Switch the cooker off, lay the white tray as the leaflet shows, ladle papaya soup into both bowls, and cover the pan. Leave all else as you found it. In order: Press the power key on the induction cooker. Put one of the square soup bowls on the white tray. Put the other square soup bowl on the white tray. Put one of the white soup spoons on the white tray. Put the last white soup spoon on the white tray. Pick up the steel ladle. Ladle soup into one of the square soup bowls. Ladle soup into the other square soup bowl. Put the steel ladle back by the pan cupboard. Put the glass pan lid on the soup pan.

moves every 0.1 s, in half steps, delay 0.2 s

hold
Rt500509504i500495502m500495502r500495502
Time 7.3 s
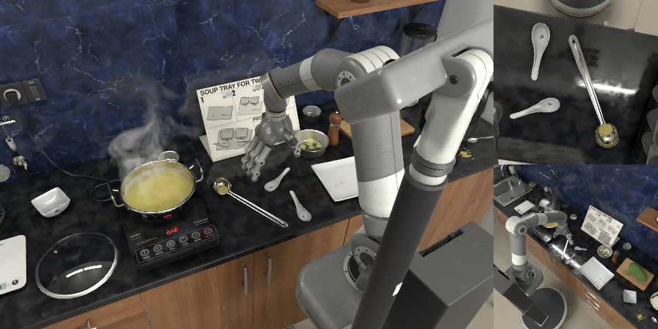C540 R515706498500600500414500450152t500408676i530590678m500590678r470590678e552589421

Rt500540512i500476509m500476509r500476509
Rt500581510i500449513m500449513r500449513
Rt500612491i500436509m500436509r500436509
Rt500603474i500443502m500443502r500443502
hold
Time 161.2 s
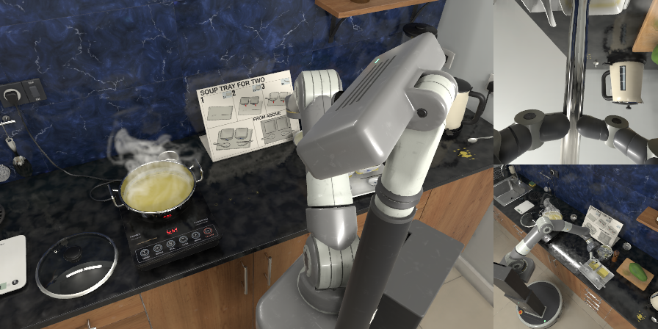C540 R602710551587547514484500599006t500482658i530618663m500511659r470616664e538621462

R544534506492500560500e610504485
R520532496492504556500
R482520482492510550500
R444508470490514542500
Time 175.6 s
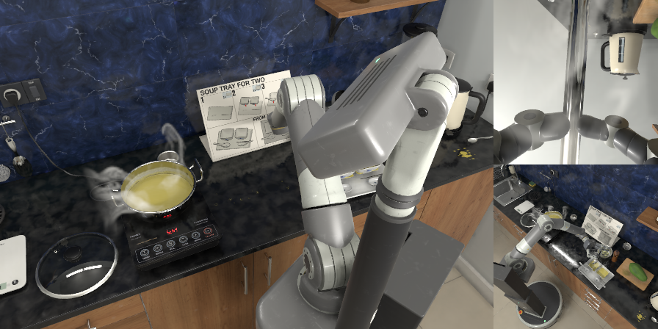C540 R590707549597518517483499598006t500482658i530618663m500511659r470616664e528626465

R496500498
R498500498500500498500
hold
hold
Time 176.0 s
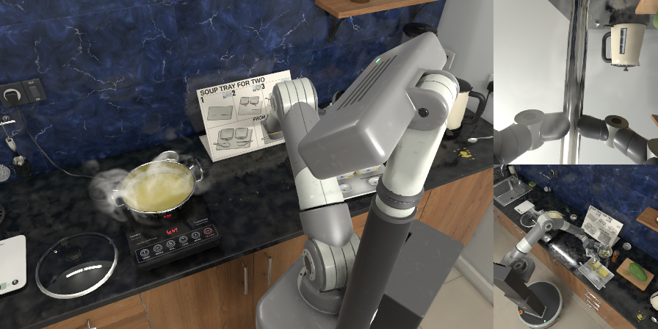C540 R588707548598512517483499599006t500482658i530618663m500511659r470616664e524629466

hold
hold
R508500502498500506500
R518500504498500512500
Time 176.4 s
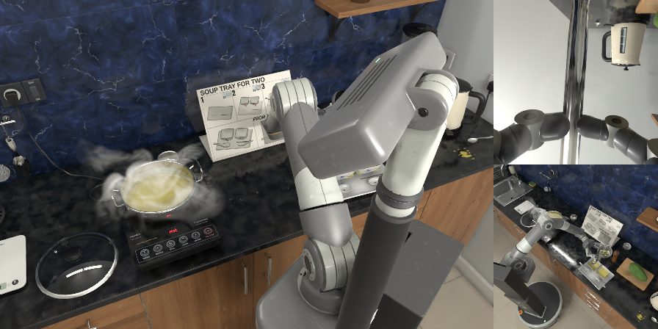C540 R588707548598512517483499599006t500482658i530618663m500511659r470616664e524629466

R534500504496500524500e554468488
R548502506494500536500
R562506508492500546500
R566514511492500554500
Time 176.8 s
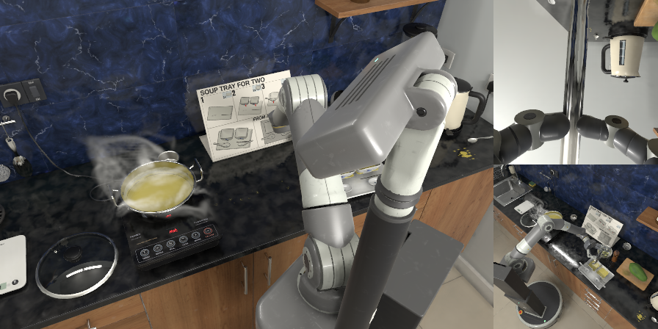C540 R593708549595525516483500599006t500482658i530618663m500511659r470616664e530626465

R562520510492500556500
R556524508494500554500
R540526502496502552500
R522528498496504548500
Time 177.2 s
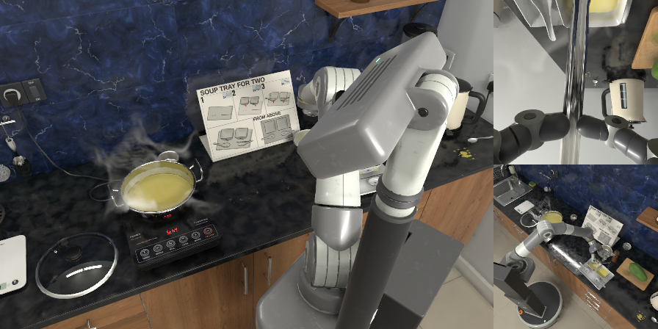C540 R605712551582556513484501599006t500482658i530618663m500511659r470616664e549618460

R500526492498506542500
R482524484498508538500
R464518478500510532500
R448514472502514528500e522488482
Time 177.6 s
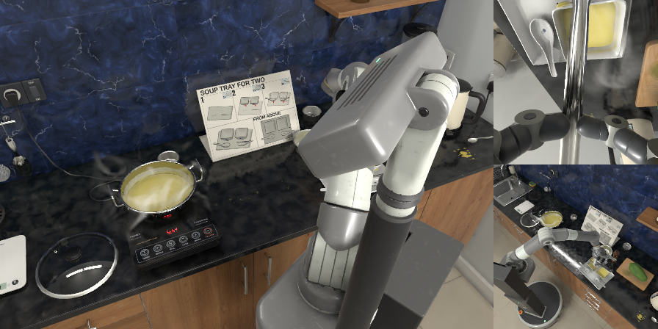C540 R609719550556582508488499599006t500482658i530618663m500511659r470616664e564618457

R428510463502516522500e508482480
R416504459502518518500
R408502457502520516500
R406502457502520514500
